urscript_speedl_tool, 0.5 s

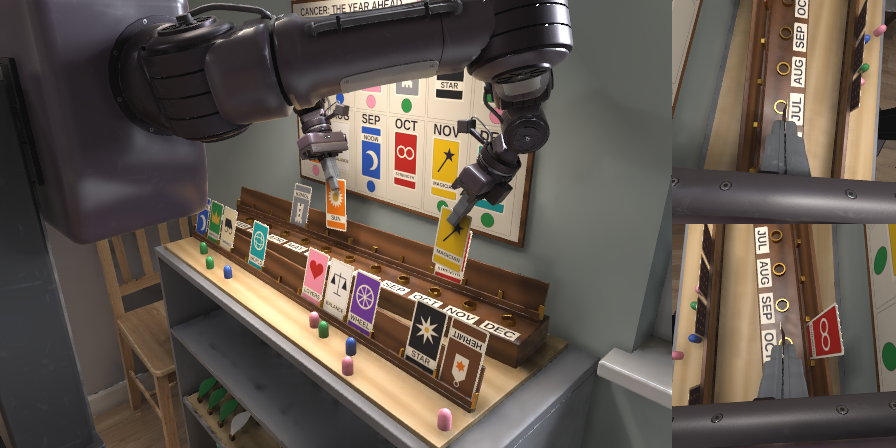R 212 316 848, -38 85 36, 71 2 70, 0. L -8 316 1082, 29 86 -43, -71 -10 -69, 0. Base. Camera 1428, -1 36 93, 100 2 0

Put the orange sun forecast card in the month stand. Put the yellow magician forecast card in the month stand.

speedl(in_tool([-0.107, 0.074, -0.029, -0.06, 0.02, -0.07]), a=5) # right
rq_move(255) # right
speedl(in_tool([0.060, -0.077, 0.066, 0.06, 0.04, 0.01]), a=5) # left
rq_move(255) # left
set_base([0.000, 0.000, 0.000])
